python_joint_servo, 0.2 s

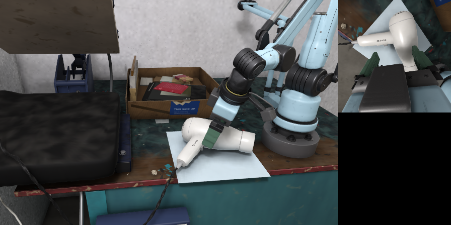R joints -28 -3 132 -22 95 60, 263 50 96, 10 -37 -92, -56 -79 25, 94. Camera 477 579 421, -15 -88 -45, -99 15 3
arm.servo_j([-0.488, -0.052, 2.296, -0.382, 1.657, 1.055])
arm.gripper.move(0.094)

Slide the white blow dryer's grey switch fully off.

arm.servo_j([-0.409, 0.023, 2.269, -0.253, 1.643, 1.077])
